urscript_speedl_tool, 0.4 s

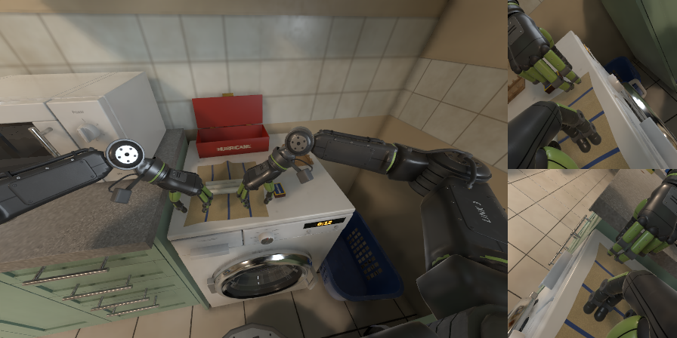R 9 406 334, -1 100 -1, -99 -1 -14, 42, tips 15 18 125, 24 75 125, 6 76 125, -10 41 66, -22 39 59. L -175 406 310, 0 100 1, -99 1 -16, 42, tips 15 -19 124, 24 -75 125, 6 -75 125, -10 -40 66, -22 -39 60. Base. Camera 1309, 0 64 77, 100 0 0

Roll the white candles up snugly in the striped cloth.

speedl(in_tool([0.019, 0.004, 0.080, 0.02, -0.02, 0.00]), a=5) # right
rq_move(143) # right
set_thumb([0.000, 0.000, 0.000]) # right
set_index([0.000, 0.000, 0.000]) # right
set_middle([0.000, 0.000, 0.000]) # right
set_ring([0.000, 0.000, 0.000]) # right
set_little([0.000, 0.000, 0.000]) # right
speedl(in_tool([0.022, 0.004, 0.080, 0.00, 0.00, 0.02]), a=5) # left
rq_move(143) # left
set_thumb([0.000, 0.000, 0.000]) # left
set_index([0.000, 0.000, 0.000]) # left
set_middle([0.000, 0.000, 0.000]) # left
set_ring([0.000, 0.000, 0.000]) # left
set_little([0.000, 0.000, 0.000]) # left
set_base([0.000, 0.000, 0.000])
